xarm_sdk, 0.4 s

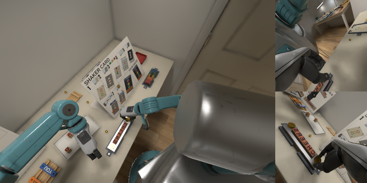R 394 29 844, 0 0 -100, 74 68 0, 8, tips 12 31 124, 16 64 125, 7 44 70. L 325 242 943, -5 3 -100, 98 18 -5, 34, tips 15 -22 124, 24 -71 125, 6 -71 125. Base. Camera 167 147 1528, 43 -33 -84, -55 -83 4
right.set_servo_cartesian([394.3, 29.3, 843.9, -179.9, -0.1, 132.6])
right.set_gripper_position(74)
right.move_thumb(12.1, 30.6, 124.1)
right.move_index(16.3, 63.9, 125.4)
right.move_middle(6.7, 44.0, 70.5)
left.set_servo_cartesian([324.9, 242.4, 942.8, -177.4, -2.2, 100.0])
left.set_gripper_position(297)
left.move_thumb(15.1, -22.4, 123.8)
left.move_index(23.6, -70.7, 125.4)
left.move_middle(6.4, -71.2, 125.0)
base.move(0.0, 0.0, 0.0)

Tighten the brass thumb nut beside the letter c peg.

right.set_servo_cartesian([392.8, 30.0, 844.3, -179.8, -0.1, 132.7])
right.set_gripper_position(144)
right.move_thumb(10.6, 25.5, 124.1)
right.move_index(18.7, 67.9, 125.4)
left.set_servo_cartesian([324.6, 242.6, 942.8, -177.4, -2.2, 100.0])
left.set_gripper_position(299)
left.move_thumb(15.2, -22.1, 123.9)
left.move_middle(6.2, -72.0, 125.1)
base.move(-0.1, 0.0, 0.0)
